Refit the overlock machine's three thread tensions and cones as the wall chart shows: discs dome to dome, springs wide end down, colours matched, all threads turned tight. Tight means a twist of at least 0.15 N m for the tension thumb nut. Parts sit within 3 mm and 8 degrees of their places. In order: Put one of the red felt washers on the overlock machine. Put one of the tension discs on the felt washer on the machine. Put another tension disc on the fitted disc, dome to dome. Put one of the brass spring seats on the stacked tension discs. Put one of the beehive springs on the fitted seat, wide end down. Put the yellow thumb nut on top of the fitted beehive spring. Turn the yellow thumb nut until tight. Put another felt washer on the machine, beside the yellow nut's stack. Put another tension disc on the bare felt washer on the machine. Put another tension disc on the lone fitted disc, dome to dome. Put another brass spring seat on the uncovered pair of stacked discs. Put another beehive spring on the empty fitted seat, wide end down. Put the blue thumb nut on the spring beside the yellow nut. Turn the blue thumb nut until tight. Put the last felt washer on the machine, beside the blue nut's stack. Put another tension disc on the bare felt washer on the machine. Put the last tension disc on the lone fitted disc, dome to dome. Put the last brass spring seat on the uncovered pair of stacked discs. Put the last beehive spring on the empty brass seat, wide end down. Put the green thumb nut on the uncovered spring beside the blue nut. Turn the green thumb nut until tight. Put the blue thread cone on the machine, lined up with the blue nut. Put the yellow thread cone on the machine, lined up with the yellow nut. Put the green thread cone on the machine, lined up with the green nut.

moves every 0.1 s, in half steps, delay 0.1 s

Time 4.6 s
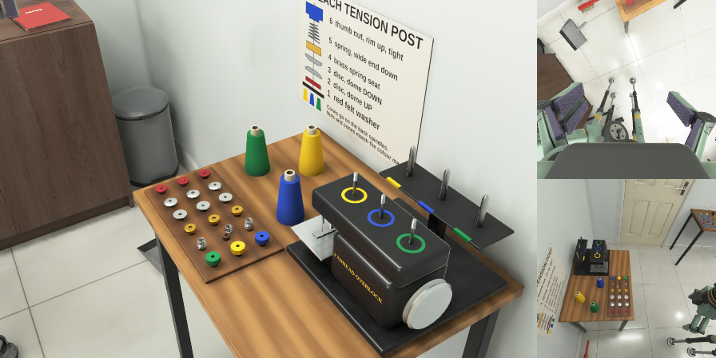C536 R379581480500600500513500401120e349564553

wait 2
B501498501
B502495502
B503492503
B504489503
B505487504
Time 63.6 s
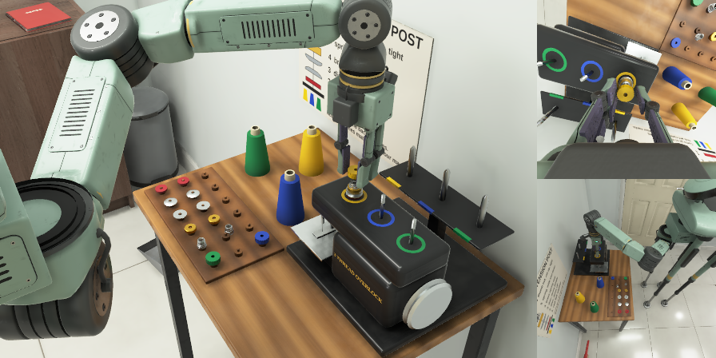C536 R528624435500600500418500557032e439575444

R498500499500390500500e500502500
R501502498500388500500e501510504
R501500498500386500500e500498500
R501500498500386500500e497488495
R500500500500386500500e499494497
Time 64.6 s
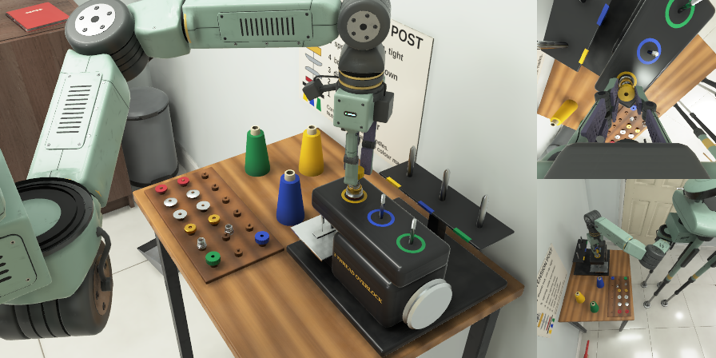C536 R528624434500600500460500408024e438572442

hold
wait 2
R499498497500546500500e503522509
R499498497500592500500
R498498499500614500500
R498498499500616500500
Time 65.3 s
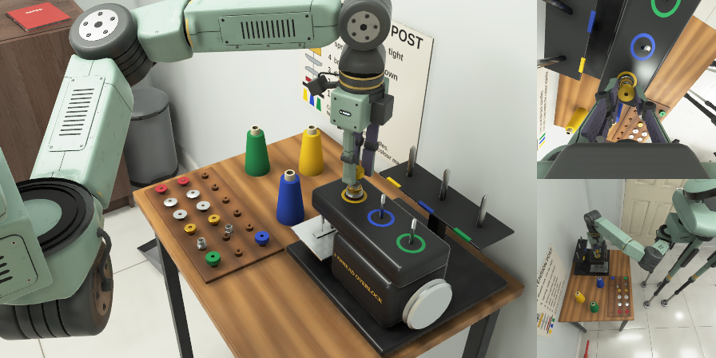C536 R528624434500600500434500425024e438575444

R499498497500614500500
R499498497499614502500
R499500497499616502500e506520506
R498500499500616500500e501508503
R498500499499614502500
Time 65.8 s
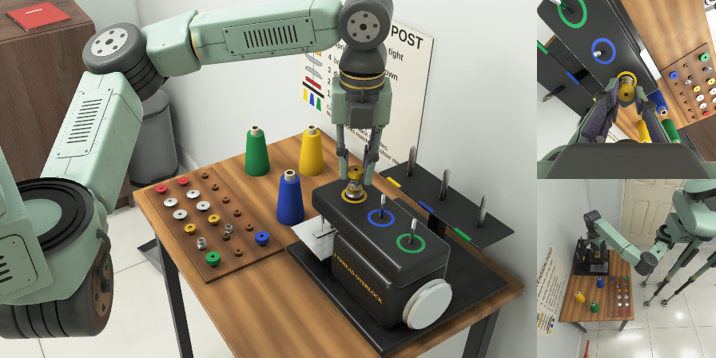C536 R528624435500600500402500519024e441583447

R496500499499612502500e500500500
R496500499499612502500
R496500499500616500500e504506501
R498500499499616502500e499494497
R498500499499614502500
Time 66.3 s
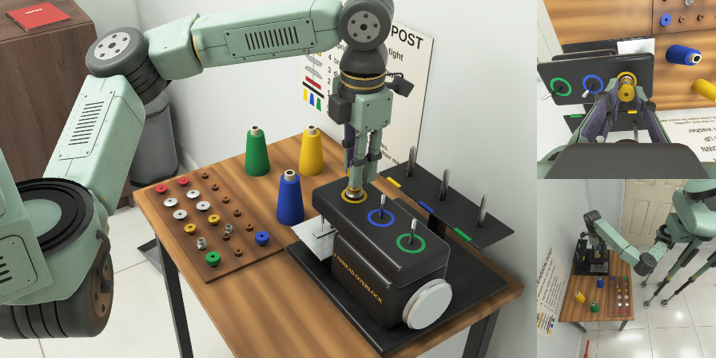C536 R528624434500600500457500590024e441585447

R498500499500614500500e496494499
R498498499500614500500
R498500499500614500500e504504501
R498500499500612500500e501494498
R498500499502612501500
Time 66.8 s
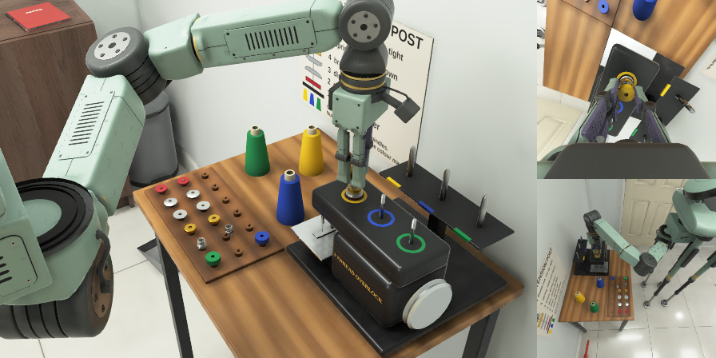C536 R528624434500600500565500576024e441584447

R498500499502612501500e500500500
R498500499500614500500e498496499
R498500499500612500500
R498500499500610500500e498498499
R498500499500612500500
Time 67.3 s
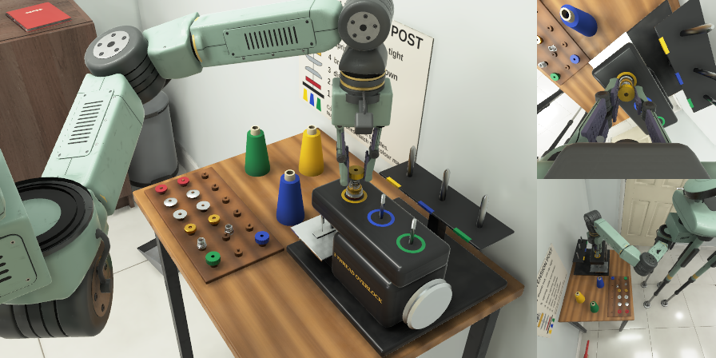C536 R528624434500600500598500483024e441585447

R498500499500614500500e499494497
R498500499500612500500e499492497
R498500499500612500500
R498498499500606500510
R498498499500570500508
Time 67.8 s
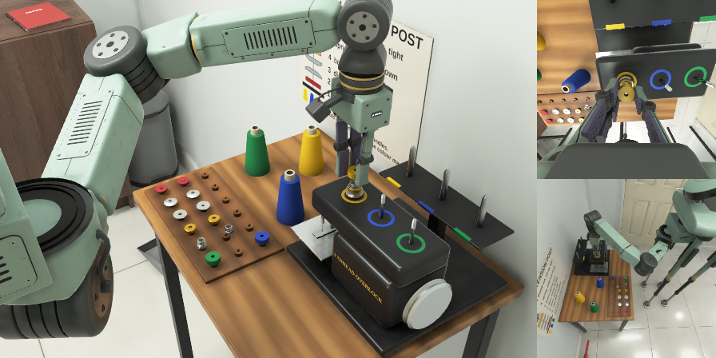C536 R528624434500600500545500411024e441585447

R501500498500524500500
R501500498500462500500
R502500501500414500500
R502500501500394500500e493464489
R502500501500388500500
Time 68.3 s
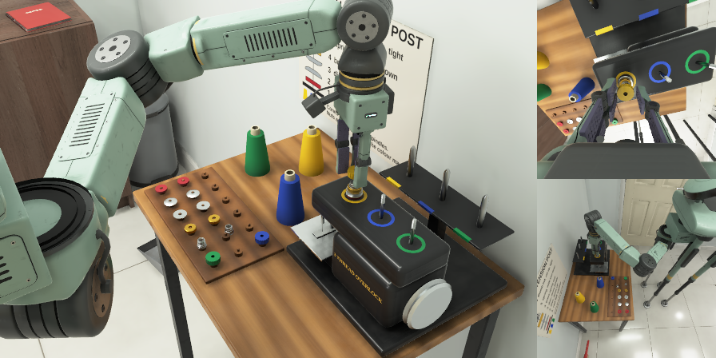C536 R528624434500600500535500406032e441585447

R500500500500386500500
R500500500500386500500
R502500501500388500500
R502498501500388500500e497488495
R499498502501386498500
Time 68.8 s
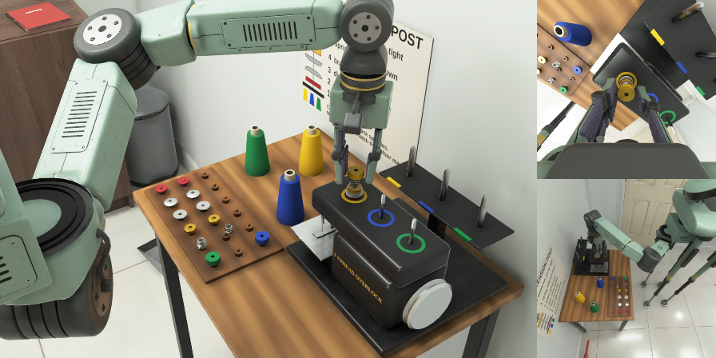C536 R528624434500600500598500482032e439576444

R501500503501388498500e499508504
R499500502500390500500
R500502500498388499500e499502502
R499500502500388500500e498500499
R499500502500388500500e499506502
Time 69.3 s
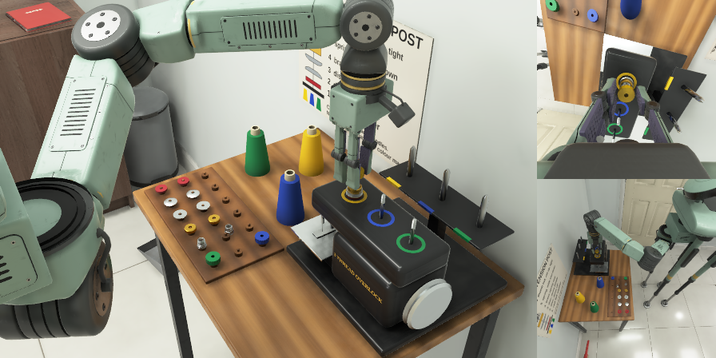C536 R528624434500600500565500576032e439575444

R499500502500388500500e502502501
R500500500500390500500e494494498
R498500499500386500500e498498499
R498500499500386500500e498500499
R500500500500386500500e499506502
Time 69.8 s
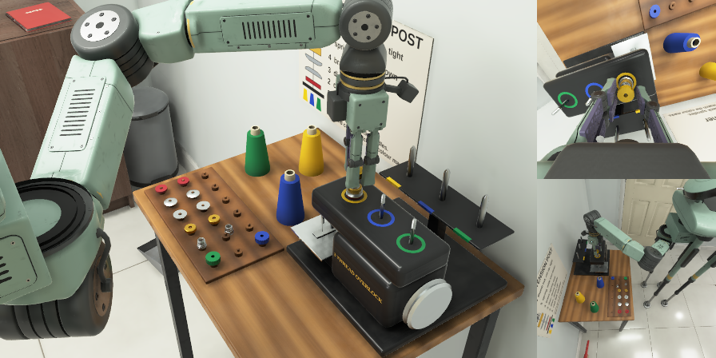C536 R528624434500600500468500595032e439575444

R500500500500388500500
R498500499500390500500e497502501
R498498499500388500500e497500501
R500500500500386500500e501508504
R500500500500386500500e498498499
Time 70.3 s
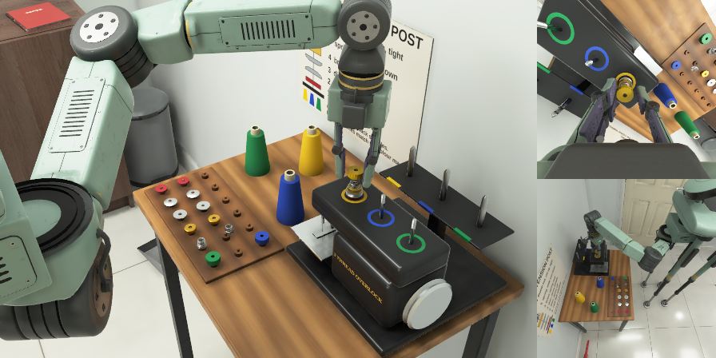C536 R528624434500600500402500520032e438575444

R499502497500388500500e498500499
R499500497500386500500e498498499
R501500498500388500500
R500500500500396500486
R500500500500428500500
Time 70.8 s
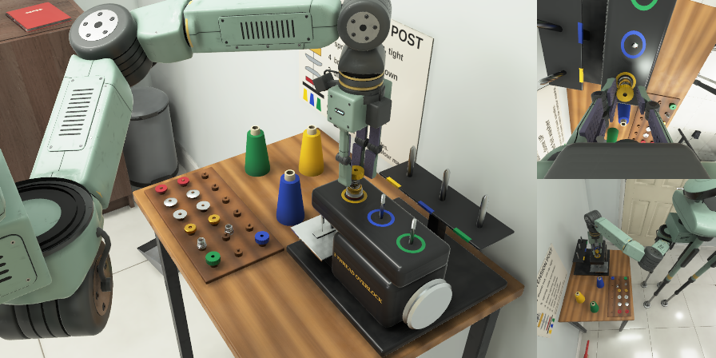C536 R528624434500600500433500426032e438574443

R500498500500470500500
hold
hold
R499500497498500499500
hold
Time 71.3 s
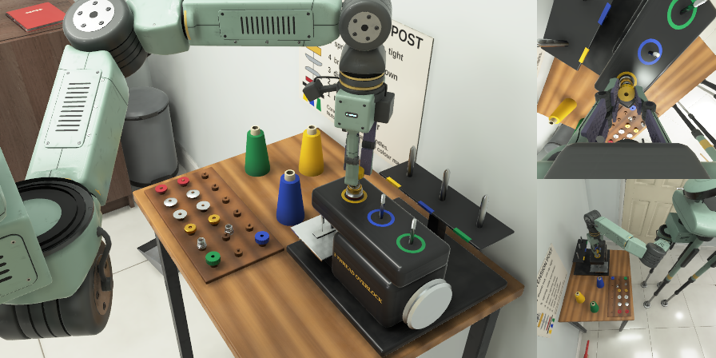C536 R528624434500600500461500408024e438570442

hold
R499500497500548500500
R498500499500594500500e505538516
R498500499500610500500
R498500499500614500500
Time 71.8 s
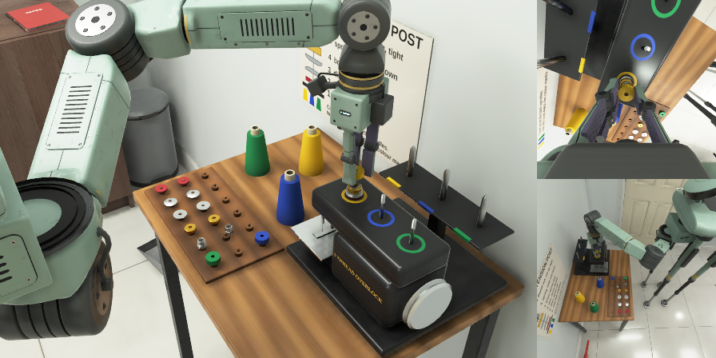C536 R528624434500600500435500424024e438573443

R498500499500616500500
R498500499500616500500
R498500499500616500500
R498500499500614500500e506520506
R498500499500614500500e501506503
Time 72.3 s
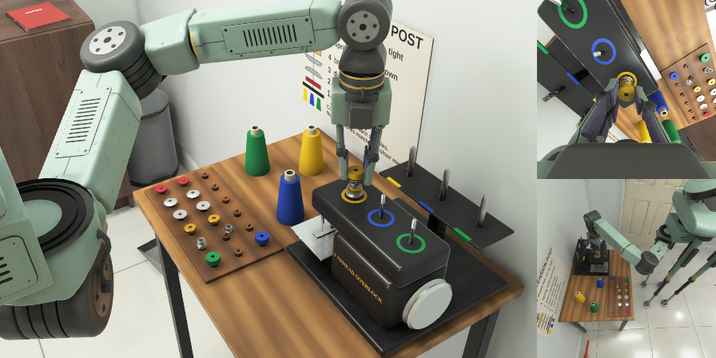C536 R528624435500600500402501518024e440583447

R498500499502614501500
R498500499502616501500e500498500
R498500499499612502500
R498500499499616502500e502504501
R498500499499616502500e501496498
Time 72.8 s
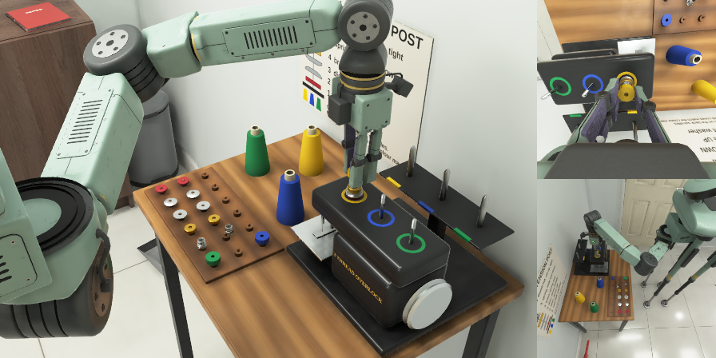C536 R528624434501600500465500594024e441584447

R498500499500614500500
R498500499500614500500e500500500
R498500499500616500500e501494498
R498500499502614501500e500498500
R498500499502612501500e501494498
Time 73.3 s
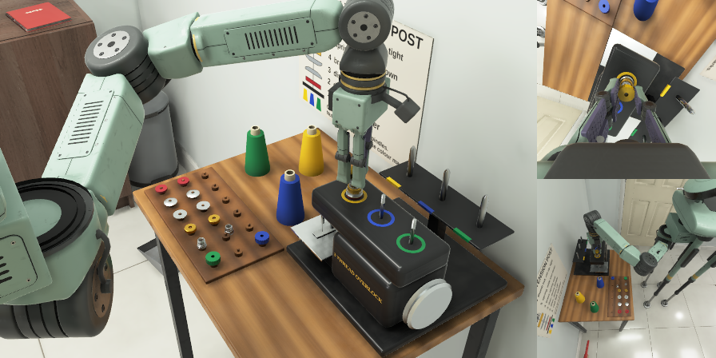C536 R528624434500600500564500577024e441584447

R498500499500610500500
R498500499500612500500e500500500
R498500499500612500500e501494498
R498500499500610500500
R498500499500614500500e498498499
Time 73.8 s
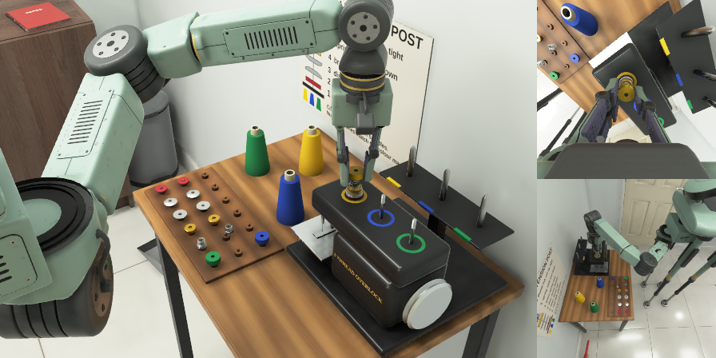C536 R528624434500600500599500485023e441584447

R498500499500612500500
R498500499500612500500e503512503
R498500499500612500500e498498499
R498500499502604501510
R498500499502568501508e502502501
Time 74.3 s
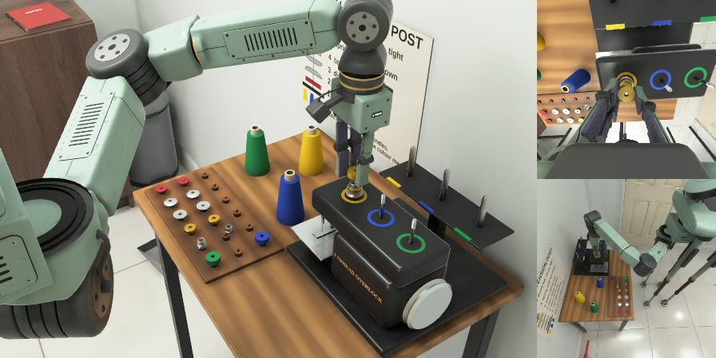C536 R528624434500600500536500407023e441585447

R498500499500524500500
R500500500500464500500
R503500499500414500500
R503498499500394500500
R500500500498390499500
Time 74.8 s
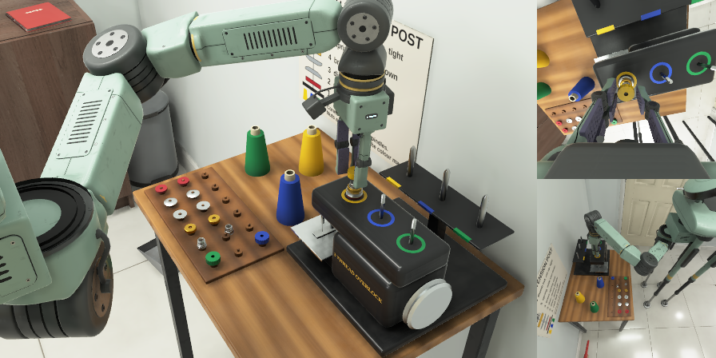C536 R528624434500600500527500404032e440583447

R500500500498388499500e490462486
R502500501500388500500
R502498501500388500500e502486494
R501500503500386500500e498498499
R499502502500386500500e503508503
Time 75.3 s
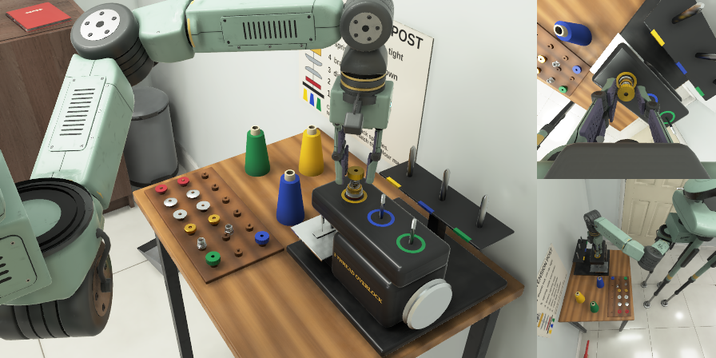C536 R528624434500600500596500473032e439575444

R500500500500388500500e498500499
R500500500501390498500e501506503
R499498502500388500500e498498499
R499500502500386500500e500500500
R499500502500386500500e500500500
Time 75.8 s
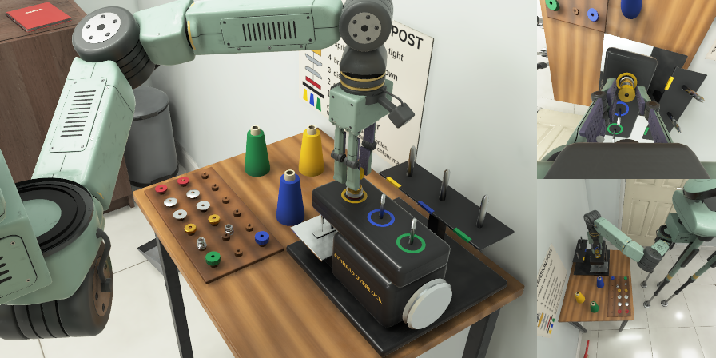C536 R528624434500600500564500576032e439575444

R500500500500388500500e498496499
R499500502500386500500e498498499
R497500501500388500500e498500499
R498500499500388500500e499506502
R500500500500388500500e498498499
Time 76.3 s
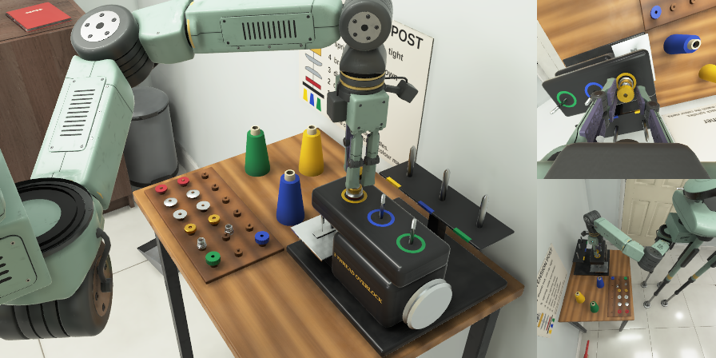C536 R528624435500600500466500594032e439575444

R500500500500386500500e499504502
R498500499500388500500
R498500499500390500500e499504502
R498498499500390500500e499502502
R501502498500388500500e501508503
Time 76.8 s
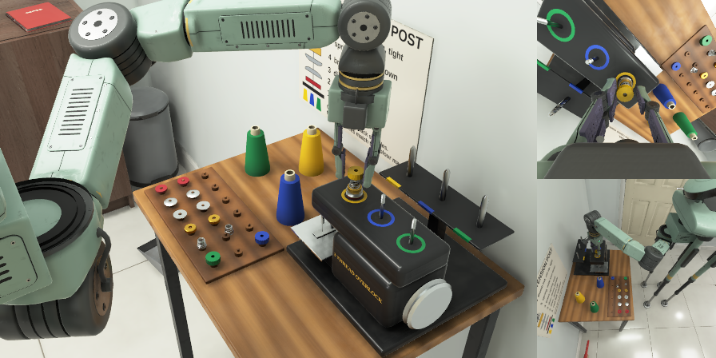C536 R528624434500600500404500528032e438575444

R501500498500390500500e501498498
R501500498500390500500
R500498500500388500500e497490497
R498500499500396500486e500500500
R500502500500430500500
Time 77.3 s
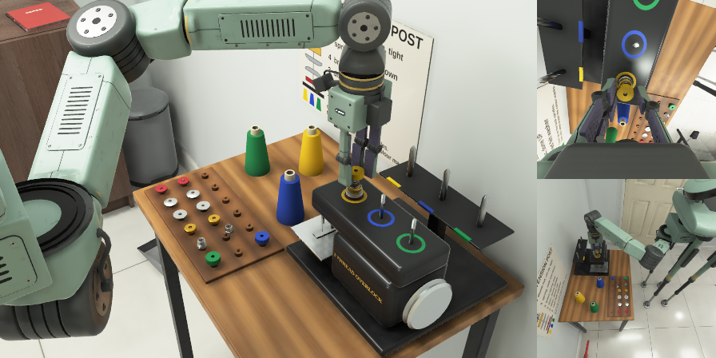C536 R527624434500600500427500432032e438573443

R500500500500468500500
hold
hold
R499500497500548500500
R499500497500594500500
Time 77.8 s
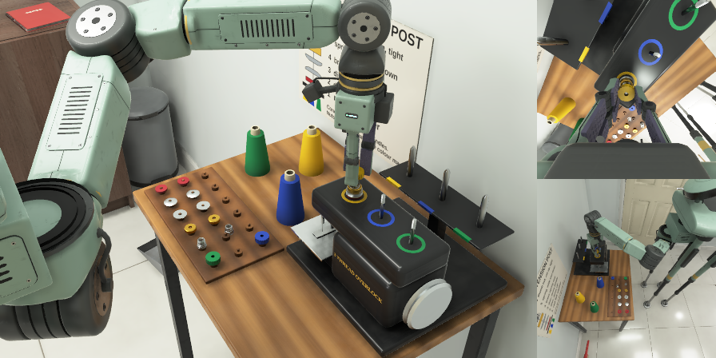C536 R528624434500600500463500407024e438573443

R499500497499612502500
R499498497499612502500
R499498497497614501500e510542516
R498500499497616501500
R499500497500614500500e504518506
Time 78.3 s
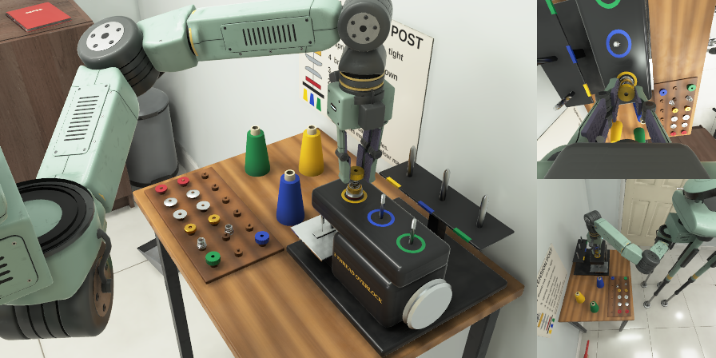C536 R528624435500600501403500476024e440581446

R498500499500616500500e500502500
R496500499499614502500
R496500499499616502500e500498500
R496500499499618502500
R496500499499616502500e504506501
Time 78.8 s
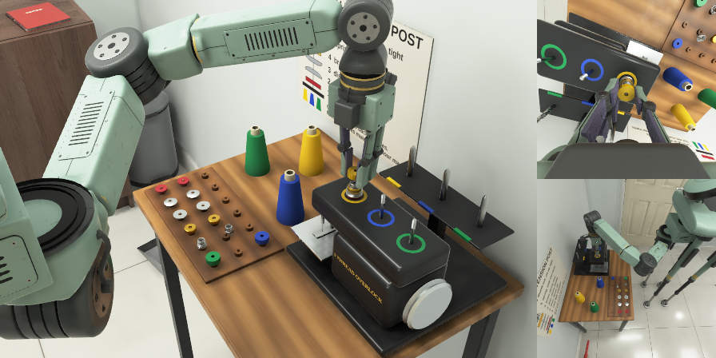C536 R528624435501600500430500571024e441584447

R496500499499616502500e501496498
R496500499500614500500
R498500499502616501500e494492498
R497500501501614503500
R497500501501614503500e502502501
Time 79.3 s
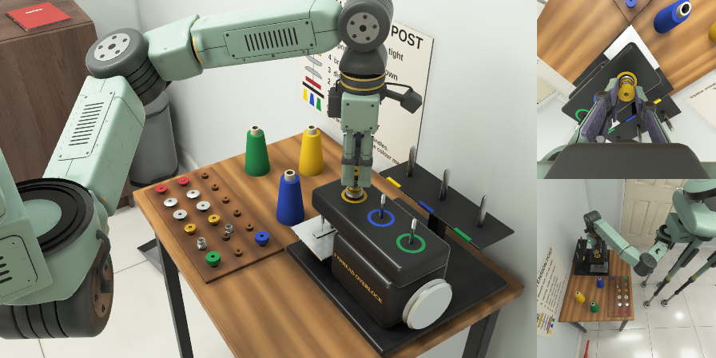C536 R528624434501600500528500596024e441584447

R497500501500614500500e499492497
R497500501500614500500
R497500501502612501500e500500500
R497500501502612501500e498496499
R497500501500612500500
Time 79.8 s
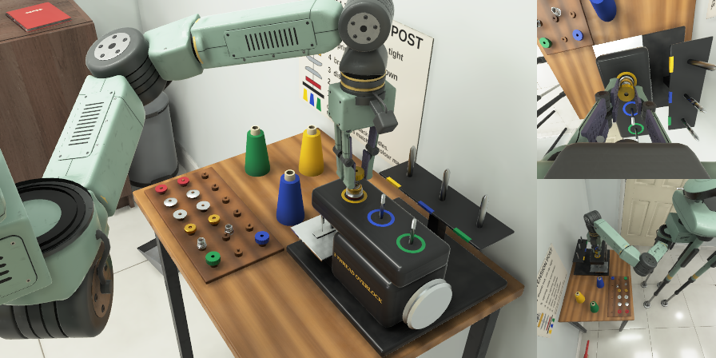C536 R528624434500600500597500524024e441584447

R497500501500614500500e498498499
R500500500500612500500
R500500500502610501500e499492497
R500500500500614500500e497490497
R498500499500614500500
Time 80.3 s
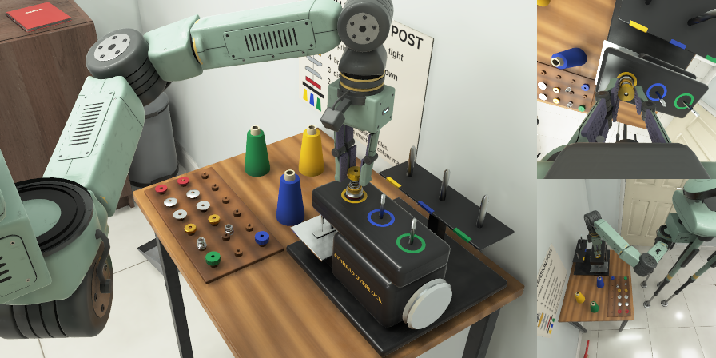C536 R528624434500600500577500436024e441584447

R498500499500606500510
R498500499500570500508
R501500498500522500500
R503500499500464500500
R502500501500416500500
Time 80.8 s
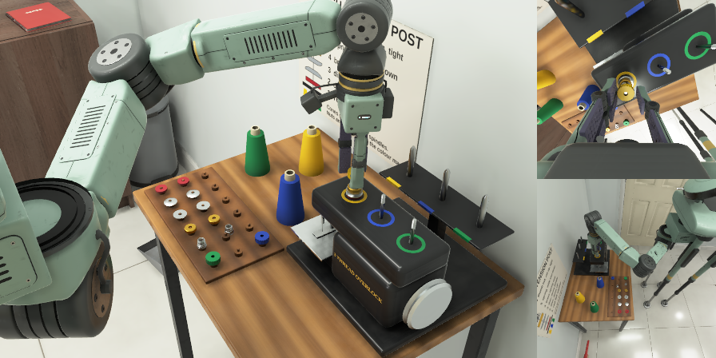C536 R528624434500600500505500400032e442587448

R500498500500392500500
R500498500500390500500
R502500501500390500500e489462488
R501500503500392500500
R500500500500388500500
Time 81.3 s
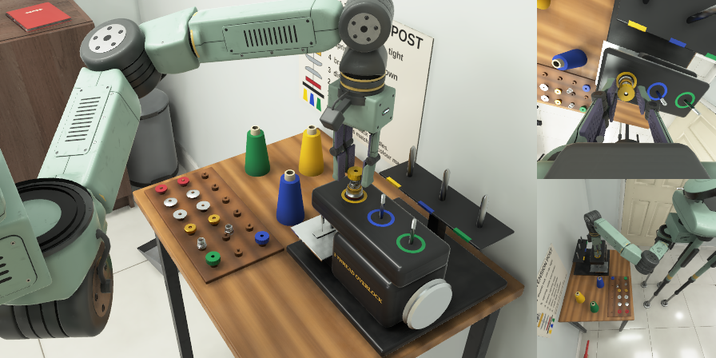C536 R528624434500600500576500435032e440580446

R500500500501388498500e499490496
R502500501501390498500
R501500503498392499500e500500500
R499498502500390500500e499504502
R499500502500390500500
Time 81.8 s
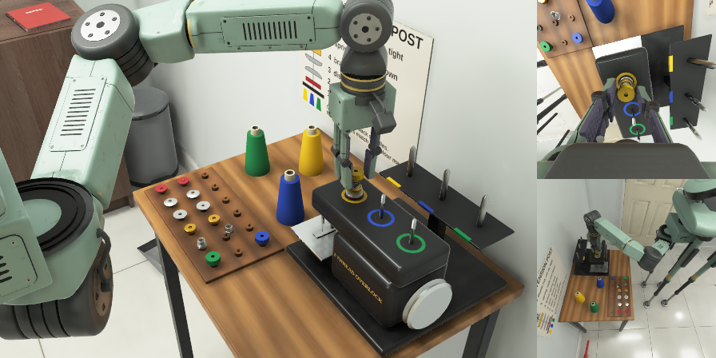C536 R528624434500600500592500540032e439575444

R500500500500390500500e498500499
R499500502500388500500e499504502
R499502502500390500500e501510504
R499500502500390500500
R498500499500390500500e497502501
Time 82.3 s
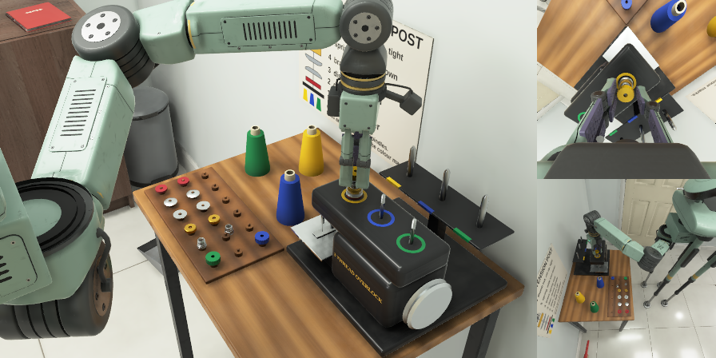C536 R528624435500600500523500597032e439576444

R498498499500390500500e498500499
R500500500500390500500e499510504
R500500500500390500500
R498500499500388500500e497500501
R498500499500388500500e497502501
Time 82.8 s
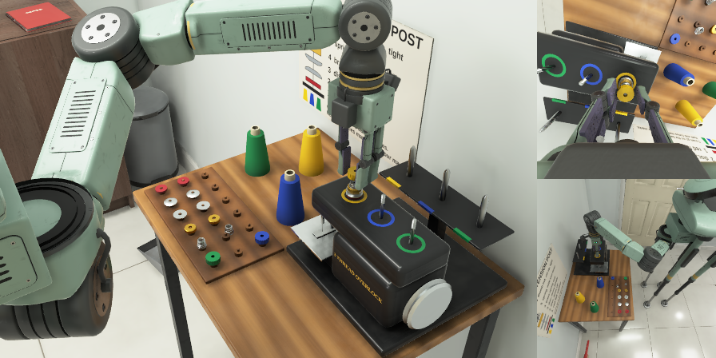C536 R528624434500600500429500571032e439575444

R498502499500388500500e496498499
R500500500500388500500e498500499
R499498497500388500500e500500500
R501500498500392500500e501504503
R501500498500390500500
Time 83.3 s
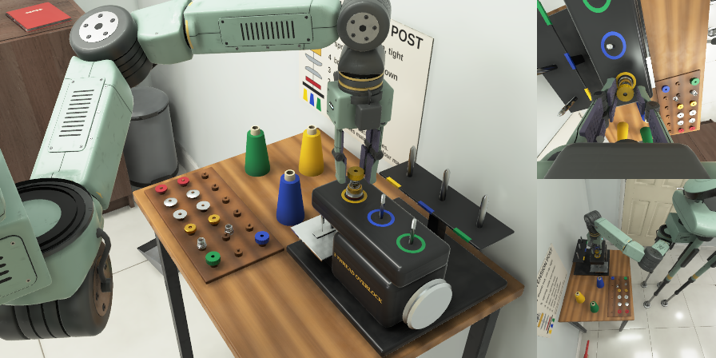C536 R527624434500600500406500467032e438575444

R501500498500396500486e497478491
R498500499500432500500
R500500500498468499500
R500500500500490500500
hold
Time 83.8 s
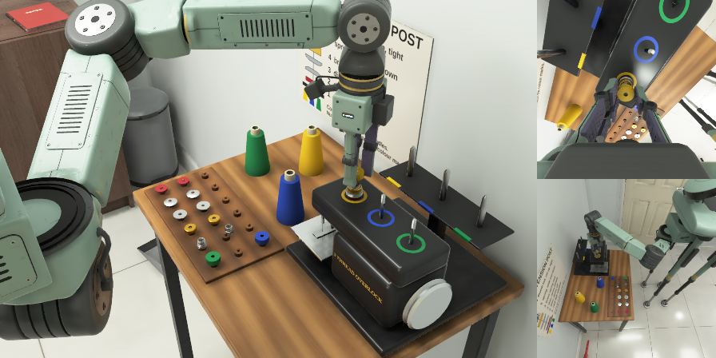C536 R528624434500600500452500412024e438572443

hold
hold
hold
R498500499499546502500
R498500499499592502500
R498500499499612502500
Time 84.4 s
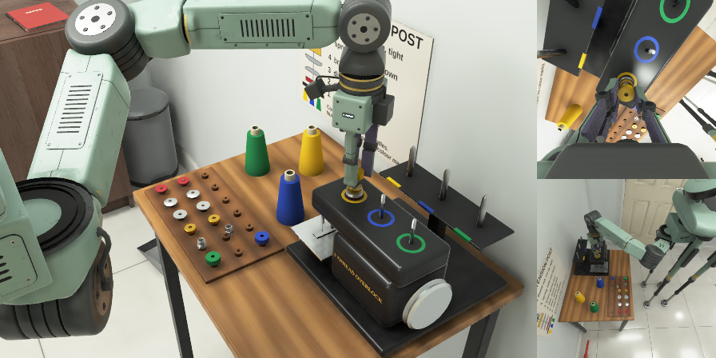C536 R528624434500600501444501417023e438573443

R498500499500612500500
R498500499498610499500
R498500499499610502500e508540513
R498500499499610502500
R498500499499610502500e503516505
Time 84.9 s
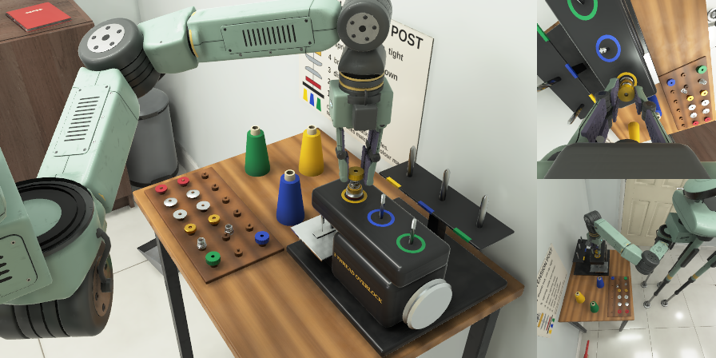C536 R528624434500600500400500503023e440582446

R498500499500612500500e500500500
R498500499500612500500
R498500499499612502500e498498499
R498500499499612502500
R498500499500612500500e502504501
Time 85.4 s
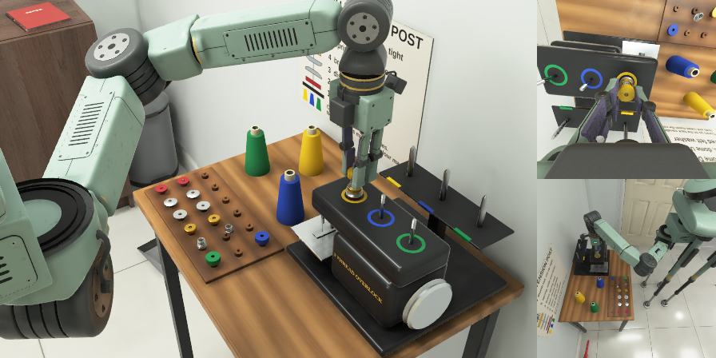C536 R528624434500600500449500586023e441584447

R498500499500612500500e499492497
R498500499502612501500
R498500499502612501500e500498500
R498500499500610500500e503496499
R498500499500610500500
